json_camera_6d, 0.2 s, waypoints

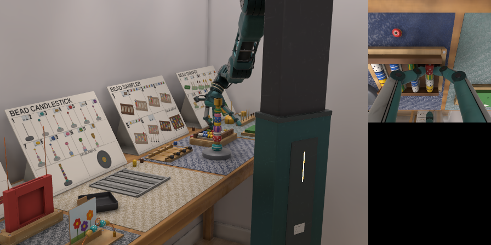R 143 15 2170, 5 98 19, 86 -14 50, 83, tips 0 -18 152, 15 8 153, -100 58 134. Base. Camera 560, 1 -97 -23
{"arm": {"position": [0.143, 0.015, 2.170], "rotation": [-0.515, -0.138, 0.846, 0.855, -0.144, 0.498], "gripper": 0.083, "thumb": [0.000, -0.018, 0.152], "index": [0.015, 0.008, 0.153], "middle": [-0.100, 0.058, 0.134]}, "base": [0.000, 0.000, 0.000]}

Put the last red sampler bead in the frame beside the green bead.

{"arm": {"position": [0.143, 0.020, 2.171], "rotation": [-0.521, -0.141, 0.842, 0.852, -0.148, 0.502], "gripper": 0.069, "thumb": [0.000, -0.015, 0.151], "index": [0.009, 0.005, 0.151], "middle": [-0.100, 0.058, 0.133]}, "base": [0.000, 0.000, 0.000]}
